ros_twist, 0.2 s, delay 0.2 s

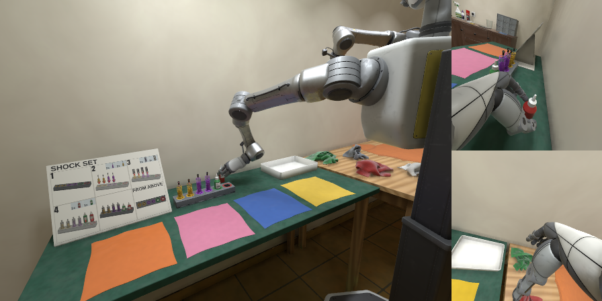R 561 31 498, 0 0 -100, 100 0 0, 104, tips 9 -10 133, 25 112 135, 7 113 135, -11 113 131. L 578 607 62, 51 57 -64, 75 -66 0, 28, tips 14 -20 134, 16 -81 136, 7 -47 80, -11 -43 71. Base. Camera -537 626 482, 97 -4 -25, -6 -100 -6

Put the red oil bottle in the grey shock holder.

right_twist: {linear: {x: 0.000, y: 0.000, z: 0.000}, angular: {x: 0.00, y: 0.00, z: 0.00}}
right_gripper: {position: 0.104}
right_thumb: {thumb_x: 0.000, thumb_y: 0.000, thumb_z: 0.000}
right_index: {index_x: 0.000, index_y: 0.000, index_z: 0.000}
right_middle: {middle_x: 0.000, middle_y: 0.000, middle_z: 0.000}
right_ring: {ring_x: 0.000, ring_y: 0.000, ring_z: 0.000}
left_twist: {linear: {x: 0.000, y: 0.000, z: 0.000}, angular: {x: 0.00, y: 0.00, z: 0.00}}
left_gripper: {position: 0.016}
left_thumb: {thumb_x: 0.003, thumb_y: -0.015, thumb_z: 0.000}
left_index: {index_x: 0.001, index_y: 0.029, index_z: 0.000}
left_middle: {middle_x: 0.000, middle_y: 0.000, middle_z: 0.000}
left_ring: {ring_x: 0.000, ring_y: 0.000, ring_z: 0.000}
cmd_vel: {linear: {x: 0.000, y: 0.000}, angular: {z: 0.00}}
